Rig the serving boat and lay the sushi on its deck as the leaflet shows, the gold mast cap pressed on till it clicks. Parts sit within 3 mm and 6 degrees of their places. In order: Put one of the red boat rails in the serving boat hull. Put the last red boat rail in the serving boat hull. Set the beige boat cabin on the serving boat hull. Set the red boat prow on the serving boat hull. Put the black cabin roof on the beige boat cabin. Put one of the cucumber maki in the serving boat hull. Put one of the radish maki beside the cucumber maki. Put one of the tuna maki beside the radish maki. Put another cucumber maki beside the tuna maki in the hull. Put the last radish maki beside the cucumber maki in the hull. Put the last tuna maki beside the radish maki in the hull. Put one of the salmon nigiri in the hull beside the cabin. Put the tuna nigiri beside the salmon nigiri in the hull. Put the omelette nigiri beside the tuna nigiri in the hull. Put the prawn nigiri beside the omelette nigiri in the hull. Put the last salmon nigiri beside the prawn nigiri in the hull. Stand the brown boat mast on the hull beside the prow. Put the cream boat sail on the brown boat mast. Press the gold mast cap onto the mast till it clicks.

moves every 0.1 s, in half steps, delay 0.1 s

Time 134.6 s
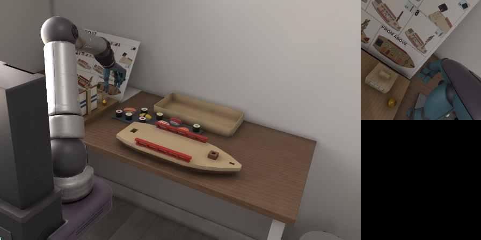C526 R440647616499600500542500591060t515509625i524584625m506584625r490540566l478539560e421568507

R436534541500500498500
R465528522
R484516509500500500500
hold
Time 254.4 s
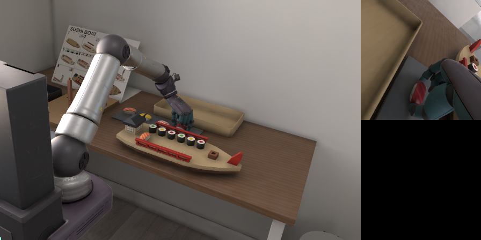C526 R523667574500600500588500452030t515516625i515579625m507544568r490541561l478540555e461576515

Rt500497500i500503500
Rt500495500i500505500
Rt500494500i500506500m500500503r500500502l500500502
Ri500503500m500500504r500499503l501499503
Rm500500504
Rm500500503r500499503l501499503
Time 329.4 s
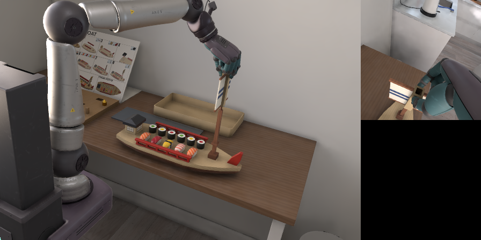C526 R549584512514595528590499457008t515531624i515561625m507545563r490543557l479539553e444544455

hold
R500500498
R500502500500502498500
R502506500498502498500
R500510500
R500512500
R500512498
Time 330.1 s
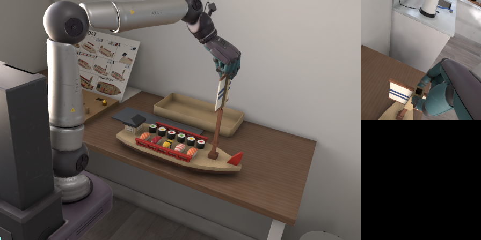C526 R550585512515595527590498457008t515531624i515561625m507545563r490543557l479539553e444544456

R500512498
R500514498
R500514498
R500514498
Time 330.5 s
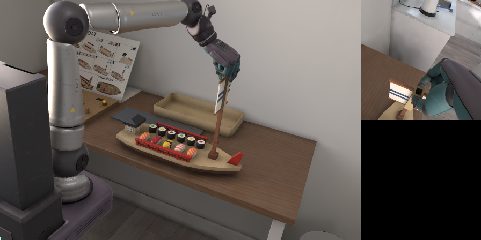C526 R550588512515595527590498457008t515531624i515561625m507545563r490543557l479539553e444544456

R500512498
R498512498
R498512498
R498512498
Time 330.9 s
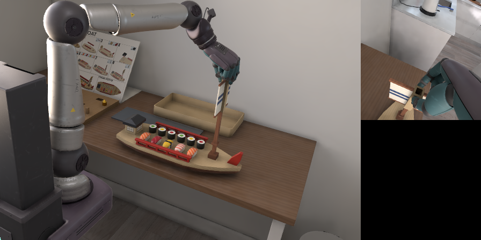C526 R550590512515595527590498457008t515531624i515561625m507545563r490543557l479539553e444544455

R500512498
R500512498
R500514498
R500514498
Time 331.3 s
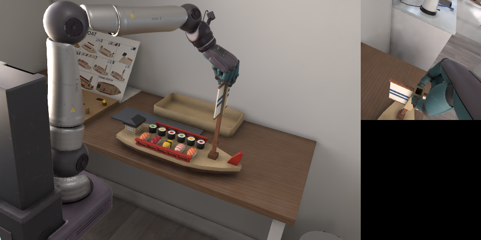C526 R550592512515595527590498457008t515531624i515561625m507545563r490543557l479539553e444544455

R500514498
R500512498
R500510498
hold
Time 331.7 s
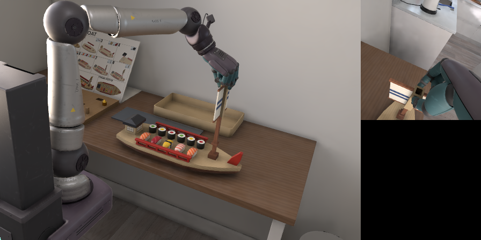C526 R550594512515595527590498457008t515531624i515561625m507545563r490543557l479539553e444544456

hold
hold
hold
R498516498
R498532498
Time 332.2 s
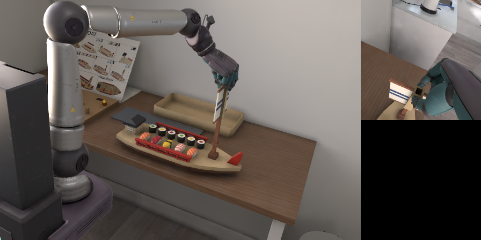C526 R550595512515595527590498457008t515531624i515561625m507545563r490543557l479539553e444544456

R498552498
R500564498
R500572498
R500576498
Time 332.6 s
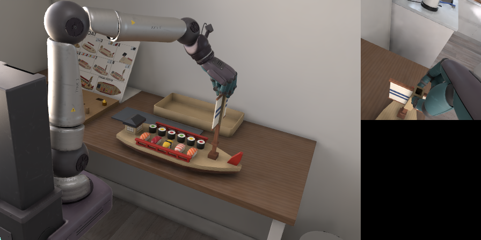C526 R550604512515595527590498457008t515531624i515561625m507545563r490543557l479539553e444544456

R500574498
R498570498
R500556498
R500542498
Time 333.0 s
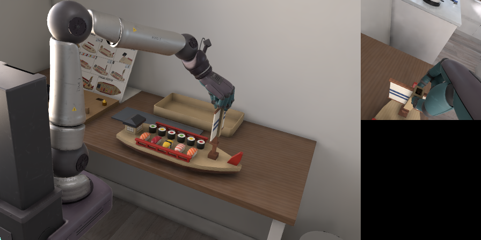C526 R550615512515595527590498457008t515531624i515561625m507545563r490543557l479539553e446544459

R500530498
R498522498
R498516498
hold
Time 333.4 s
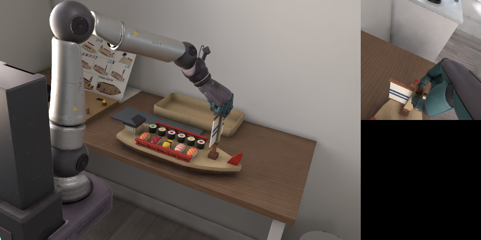C526 R550619512515595527590498457008t515531624i515561625m507545563r490543557l479539553e446544460

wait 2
Rt501511497i502490497l500499501
Rt500504499i500496499
Rt500499500i500501500l500501500
Rt500497500i500503500l500501500
Rt500495500i500505500
Rt500491500i500509500m500498503r500498503l500500502
